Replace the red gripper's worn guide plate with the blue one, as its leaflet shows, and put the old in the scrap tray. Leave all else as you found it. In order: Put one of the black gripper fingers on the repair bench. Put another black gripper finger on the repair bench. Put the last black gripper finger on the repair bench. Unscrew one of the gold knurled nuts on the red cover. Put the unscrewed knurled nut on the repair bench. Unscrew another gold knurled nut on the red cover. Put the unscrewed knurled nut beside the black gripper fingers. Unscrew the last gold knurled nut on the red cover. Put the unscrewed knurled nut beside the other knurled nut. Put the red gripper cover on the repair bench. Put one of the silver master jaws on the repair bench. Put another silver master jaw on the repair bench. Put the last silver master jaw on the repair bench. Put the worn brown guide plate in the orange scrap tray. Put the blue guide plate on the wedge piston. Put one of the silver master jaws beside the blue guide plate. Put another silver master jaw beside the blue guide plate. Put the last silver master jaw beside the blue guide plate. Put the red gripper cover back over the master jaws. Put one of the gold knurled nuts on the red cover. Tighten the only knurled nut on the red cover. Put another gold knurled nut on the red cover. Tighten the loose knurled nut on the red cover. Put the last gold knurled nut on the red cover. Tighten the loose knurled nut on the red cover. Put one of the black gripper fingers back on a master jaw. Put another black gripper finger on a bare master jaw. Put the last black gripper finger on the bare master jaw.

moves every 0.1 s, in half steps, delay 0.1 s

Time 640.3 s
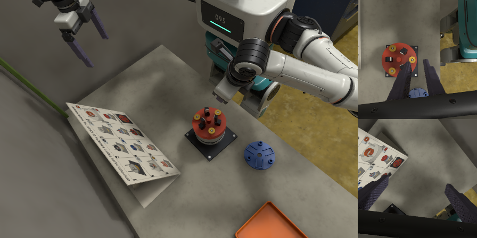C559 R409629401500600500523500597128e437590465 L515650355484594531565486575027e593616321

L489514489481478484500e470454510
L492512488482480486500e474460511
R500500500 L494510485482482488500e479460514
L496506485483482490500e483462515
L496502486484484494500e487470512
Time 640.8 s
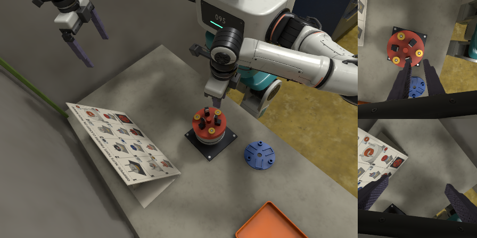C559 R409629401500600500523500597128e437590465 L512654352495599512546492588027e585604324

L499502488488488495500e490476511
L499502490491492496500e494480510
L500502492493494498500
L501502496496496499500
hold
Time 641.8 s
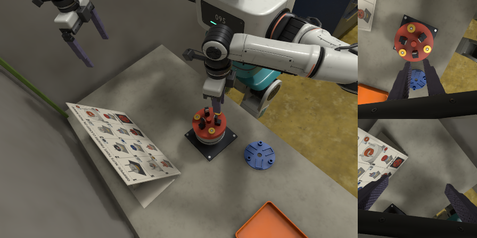C559 R409629402500600500523500597128e437590465 L511657349500600500535500594027e582598327

L494556493
L495560497
L498562499e498516492
L500558500
L502550499
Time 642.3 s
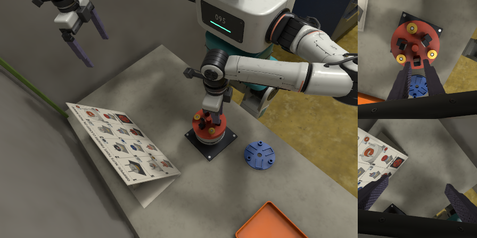C559 R409629401500600500523500597128e437590465 L510673348501600500535499594027e581603324

L502538499
L500526500
hold
hold
L500500500
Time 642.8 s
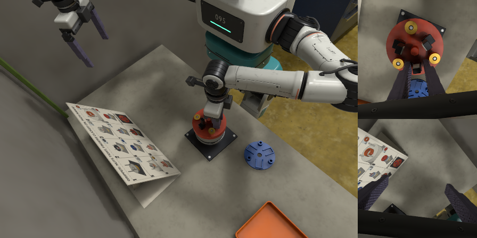C559 R409629401500600500523500597128e437590465 L510681348501600500535499594027e580607323

L500500500500502500473
hold
L500500500500500500500
hold
hold
hold
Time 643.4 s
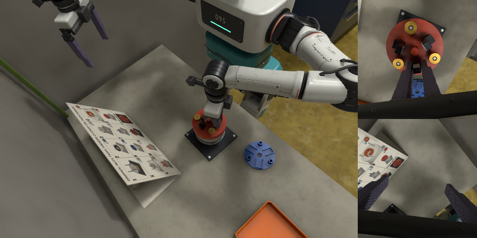C559 R409629401500600500523500597128e437590465 L510681347501600500536499593018e581607323

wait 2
L500490500
L500478500
L499464496
L503464489
L512482466
L518504443
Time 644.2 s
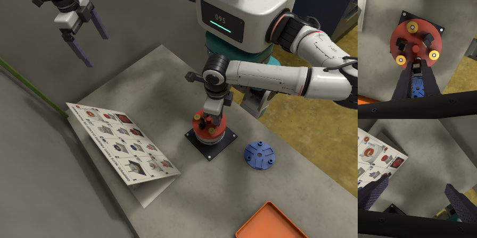C559 R409629402500600500523500597128e437590465 L511674346501600500536499593018e582605323

L526526427e540524495
L528540420e543526497
L526548419
L526552420
L527554422
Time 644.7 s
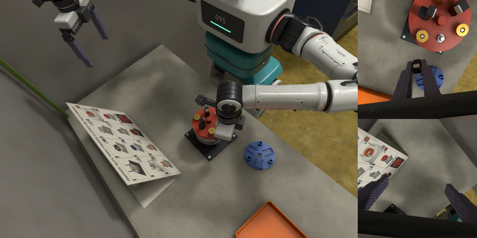C559 R409629401500600500523500597128e437590465 L517682327501600501536499593018e592612322

L527558422
L525560425
L524560427
L524562429
L522564436e497516497
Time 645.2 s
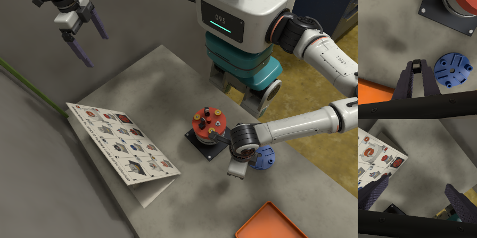C559 R409629401500600500523500597128e437590465 L525698306501600501536499593018e597621321

L517558454
L509546473
L503534489
L499522498
L498510501
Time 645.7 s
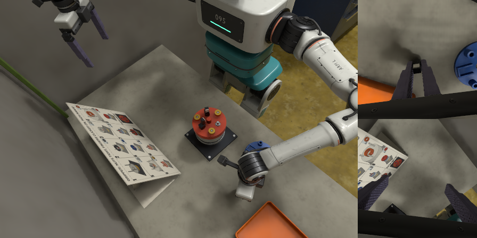C559 R409629401500600500523500597128e437590465 L529713295501600501536499593018e596625320

hold
L500500500
hold
L500500500500500500514
L500500500500500500509
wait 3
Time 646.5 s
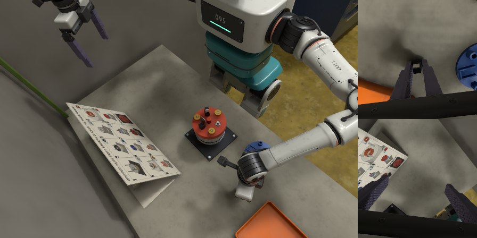C559 R409629401500600500523500597128e437590465 L529714295501600500536499593031e596625320

hold
L500498500
L500484500
L500466500
L500446500
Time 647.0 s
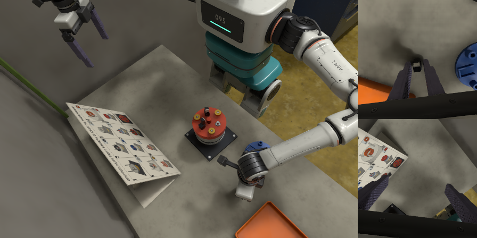C559 R409629401500600500523500597128e437590465 L529713295501600500536499593027e596625320

L499434502500498500500
L493438512500490500500
L485446523500480500500
L475448538500472500500e488474501
L468446550501468498500e480468501
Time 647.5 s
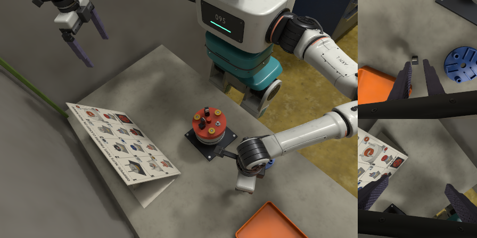C559 R409629401500600500523500597128e437590465 L527697297500600500528500596027e598621321

L464446557501466498500e475470500
L462450558500464500500e478472502
L462452558500464500500
L462452560500464500500
L459454563500464500500
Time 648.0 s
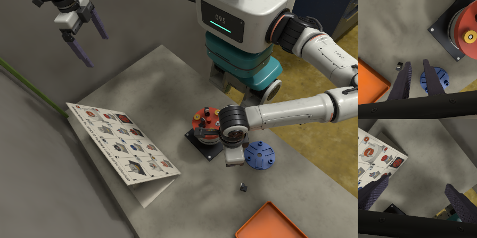C559 R409629401500600500523500597128e437590465 L517683312501600500495500600027e591613322

L459456563502464499500
L459458563502466501500
L459460565501466502500e458462513
L460464567500464500500e453458517
L458468565500464500500e451462517
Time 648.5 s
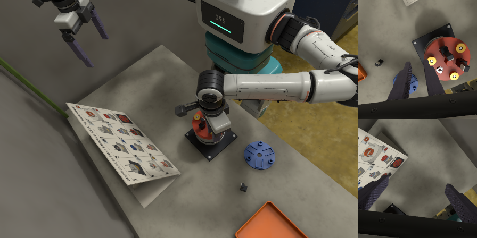C559 R409629401500600500523500597128e437590465 L504669332500600500459500591027e580604324

L458482561500468500500
L465498555502472499500
L478524535502480501500
L491546513501490502500
L501556502
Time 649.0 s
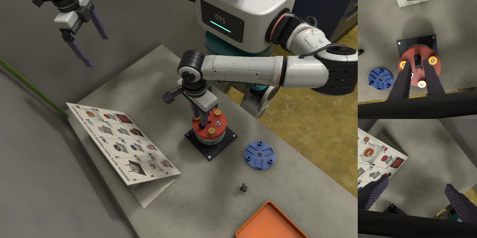C559 R408629402500600500523500597128e437590465 L496670345500600500437500578027e568597327

L500554500
L500542500
L500526500
hold
L499502498
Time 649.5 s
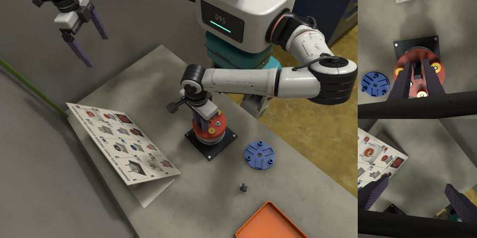C559 R409629401500600500523500597128e437590465 L496681345500600500437500578027e567602325

hold
L500500500500500500473
hold
hold
hold
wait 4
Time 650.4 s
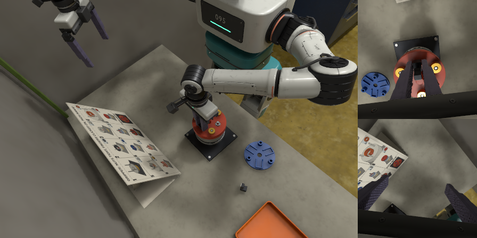C559 R409629401500600500523500597128e437590465 L496681345500600500437500578018e567602325

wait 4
L500490500
L500478500
L499464496e506482509
L500464485
L500482463
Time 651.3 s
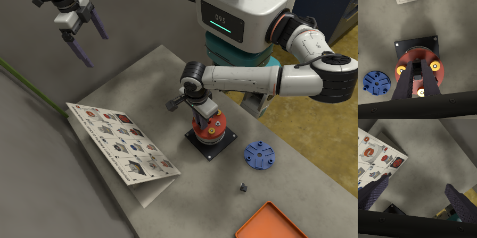C559 R409629401500600500523500597128e437590465 L495676345500600500437500578018e568600326

L500504438
L500528421
L499542411
L499548411
L499552413
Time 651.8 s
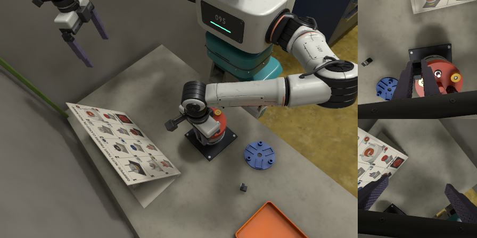C559 R409629401500600500523500597128e437591465 L496679327500600501437500578018e570605324

L500556415
L500556417e487530491
L499558418e484528494
L497560420
L498564424
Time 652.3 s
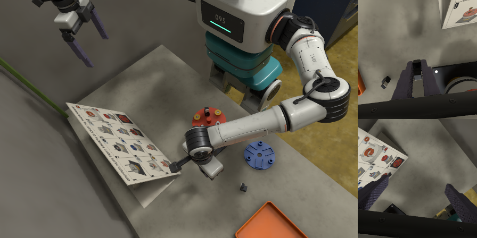C559 R409629401500600500523500597128e437590465 L496693306501600501437500578018e567614321

L498564430
L499558449
L498548469
L497534488
L497522497
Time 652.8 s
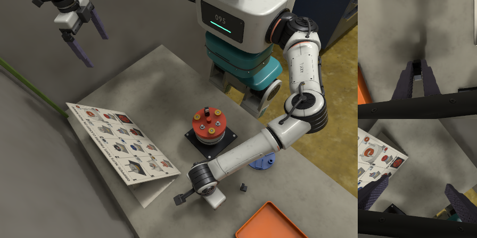C559 R409629401500600500523500597128e437590465 L496711288501600501437500578018e561625320

L500510500
hold
hold
L498500501500500500514
L498500501500500500509
hold
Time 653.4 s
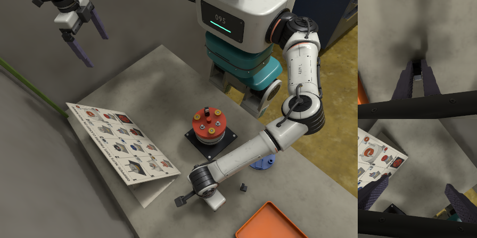C559 R409629401500600500523500597128e437590465 L496714287500600500437500578018e560626320

hold
hold
hold
L500492500
L500474500
L500454500
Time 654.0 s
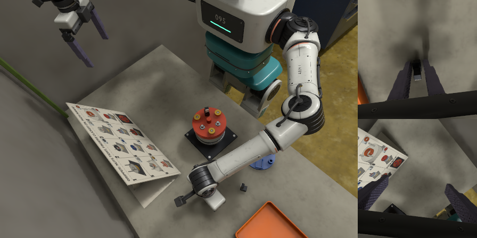C559 R409629401500600500523500597128e437590465 L496714287500600500437500578027e560626320

L502440501
L502436508500494500500
L501444520500486500500
L503450541502480499500e518464504
L505446563502472499500
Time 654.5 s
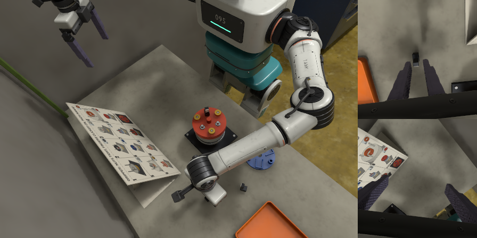C559 R409629401500600500523500597128e437590465 L496699289500600499433500574027e564619320

L508444577500464500500
L508446583500464500500
L506448585501464498500
L507450587501464498500
L505454590502464499500
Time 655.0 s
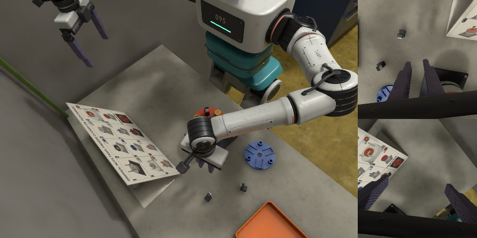C559 R409629401500600500523500597128e437590465 L498684310500600499413500550027e571608322

L507456589502464499500e508462514
L508456591502464499500e505460517
L506458592502464499500e501462518
L506462592502464499500
L507466594502464499500
